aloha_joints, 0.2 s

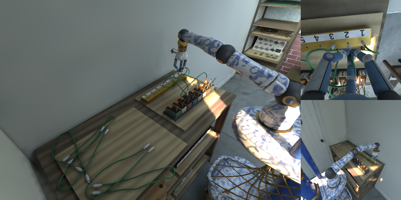R joints -7 68 -49 35 44 87 107, 702 -74 953, 2 -2 -100, -58 -81 0, 0, tips 0 -13 148, 6 2 149, -5 2 149. Torso joints 521. Base. Camera 100 843 1537, 55 -55 -63, -72 -69 -3
[-0.119, 1.179, -0.862, 0.607, 0.772, 1.513, 1.860, 0.00, 0.000, -0.013, 0.148, 0.006, 0.002, 0.149, -0.005, 0.002, 0.149, 0.521, 0.000, 0.000, 0.000]

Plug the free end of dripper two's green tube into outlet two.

[-0.107, 1.202, -0.860, 0.565, 0.771, 1.528, 1.879, 0.05, 0.000, 0.002, 0.141, -0.014, -0.008, 0.137, 0.014, -0.008, 0.137, 0.521, 0.000, 0.000, 0.000]
